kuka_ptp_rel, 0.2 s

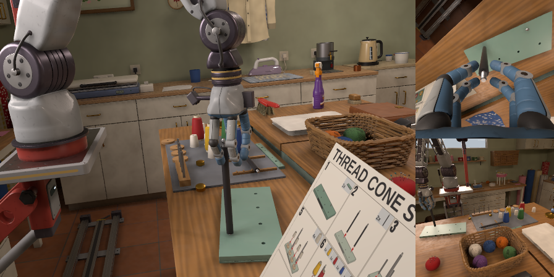R joints 26 27 123 0 29 -83, 621 -198 203, 1 -1 -100, 53 85 0, 19, tips 18 -18 147, 18 17 146, -18 17 147, -18 -18 147. Torso joints 523. Base. Camera 487 -947 458, 11 96 -27, 99 -14 -8

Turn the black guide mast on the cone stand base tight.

PTP_REL {A1 -0.87, A2 -0.02, A3 0.06, A4 0.55, A5 0.24, A6 -24.65}
GRIP(18.9)
